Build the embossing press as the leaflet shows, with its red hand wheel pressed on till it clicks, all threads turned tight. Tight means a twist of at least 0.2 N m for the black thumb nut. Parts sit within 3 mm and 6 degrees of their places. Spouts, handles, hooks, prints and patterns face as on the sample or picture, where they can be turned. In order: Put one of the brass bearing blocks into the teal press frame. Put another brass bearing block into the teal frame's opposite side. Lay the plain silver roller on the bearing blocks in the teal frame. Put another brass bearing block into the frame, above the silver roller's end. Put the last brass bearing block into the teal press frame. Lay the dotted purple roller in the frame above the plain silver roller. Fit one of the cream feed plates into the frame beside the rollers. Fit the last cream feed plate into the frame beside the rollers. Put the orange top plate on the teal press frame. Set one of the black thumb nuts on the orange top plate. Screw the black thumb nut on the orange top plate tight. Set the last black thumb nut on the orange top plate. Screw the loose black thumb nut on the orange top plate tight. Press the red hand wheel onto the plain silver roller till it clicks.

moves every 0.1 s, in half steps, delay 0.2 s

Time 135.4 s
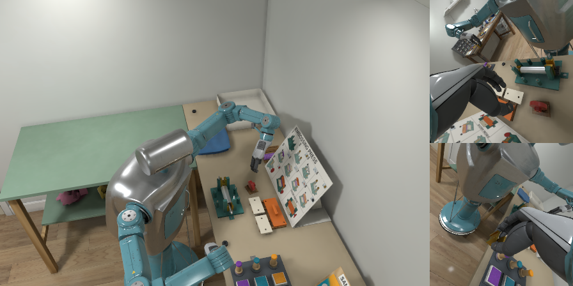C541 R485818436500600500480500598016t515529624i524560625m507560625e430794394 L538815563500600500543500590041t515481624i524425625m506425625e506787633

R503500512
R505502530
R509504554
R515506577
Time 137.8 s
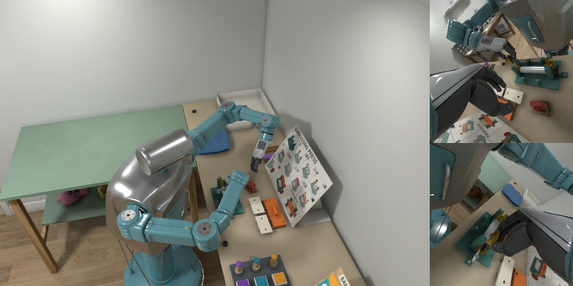C541 R504830533500600500480500598016t515529624i524560625m507560625e480789447 L538815563500600500543500590041t515481624i524425625m506425625e505787633

hold
hold
hold
R500506500504498499500
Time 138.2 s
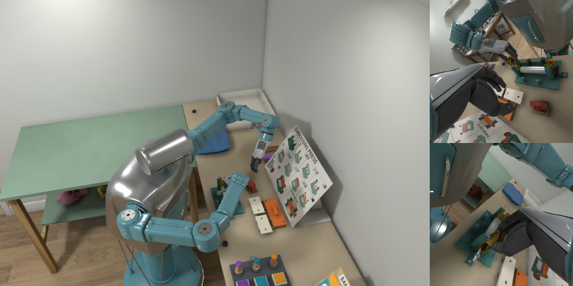C541 R504832534500600500480500598016t515529624i524560625m507560625e480789447 L538815563500600500543500590041t515481624i524425625m506425625e505786633

R502514499
R501522497504498499500
R500524500
R500528500500500500500
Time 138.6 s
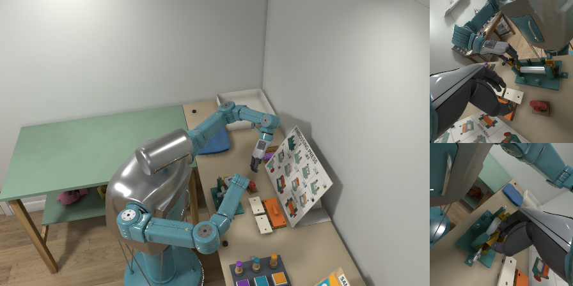C541 R504834533500600502479498598016t515529624i524560625m507560625e480791446 L538815563500600500543500590041t515481624i524425625m506425625e505786633

R500530500
R500526500
R500520500
R500512500
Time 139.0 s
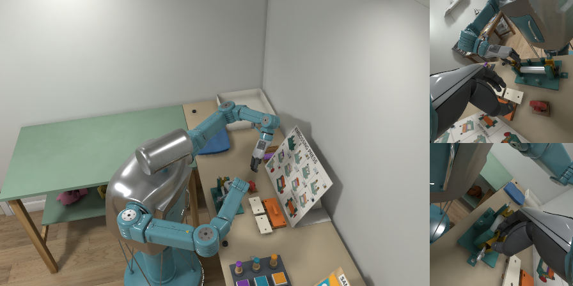C541 R504839533500600503479497598016t515529624i524560625m507560625e480795446 L538815563500600500543500590041t515481624i524425625m506425625e505786633

R500506500
hold
hold
Rt500504500i500501500m499500500 L505500511500498500500t500499500i500501500m500501500
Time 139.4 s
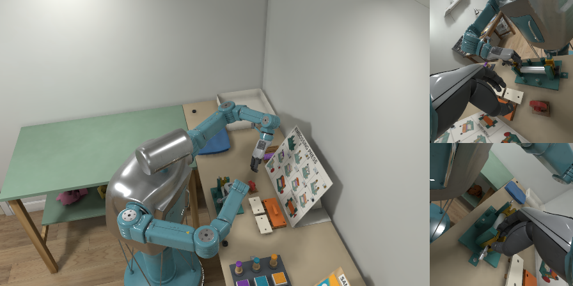C541 R504843534500600503479497598016t515529624i524560625m507560625e480797446 L538815563500600500543500590041t515481624i524425625m506425625e505786633

Rt500486503i501519503m500518503 L512502526498494501500
Rt500466501i503537501m500538502 L520502549496486501500
R500500500t500461498i500540498m500541499 L530504571493480500500
R500490500t500472496i499527496m500528497 L539504587491476501500
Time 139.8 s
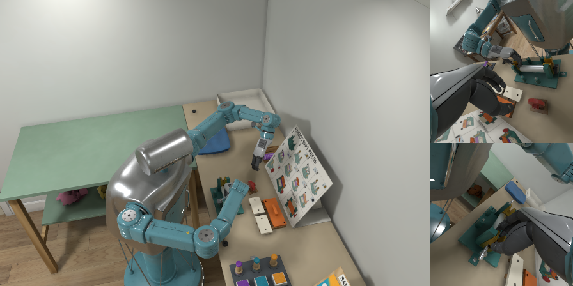C541 R504843533500600503479497598033t515523626i525571628m507570628e480797446 L539815567500600499540501592040t515480624i524426625m506426625e504787634

R499476498 L544504596491474501500
R498454494i499503499 L545504600491474501500
R496440483e496462486 L543504601493474500500
R492446455 L542506599494472502500
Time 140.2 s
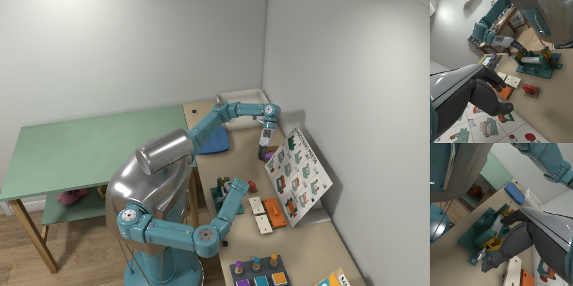C541 R504839533500600503479497598096t515489623i524605625m507605626e480796445 L548816585500600492523508597039t515480624i524426625m506426625e497791639

R486462428 L544504598494472502500
R483476408 L545504597493472500500
R481486402498500501500e459496419 L544508598493474500500
R481490400e453496421 L542520592493476500500
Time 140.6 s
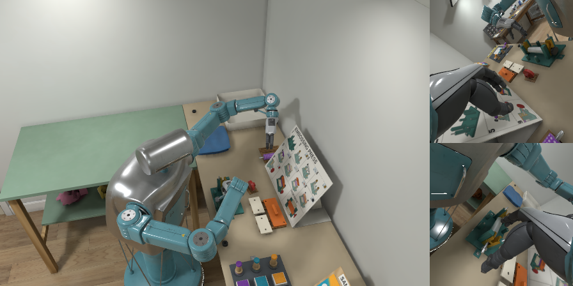C541 R502829522501600503479497598096t515488623i524606624m507606626e477790438 L557817606501599486503514599039t515480624i524426625m506426625e494792642

R480488398 L537534581494478502500
R480488398498500501500 L528554561496482501500
R480490398 L518570538497488499500
R480490398e441500440 L510578519
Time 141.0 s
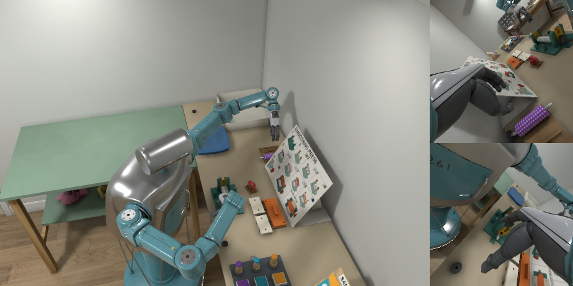C541 R497826500501600503479498598096t515488623i524606624m507606626e467790420 L565822625503598480486520597039t515480624i524426625m506426625e498792639

R480488398498500501500e437496445 L504580507
R481488400 L503570501
R481488400 L500556500
R480490398497502502500 L500538500
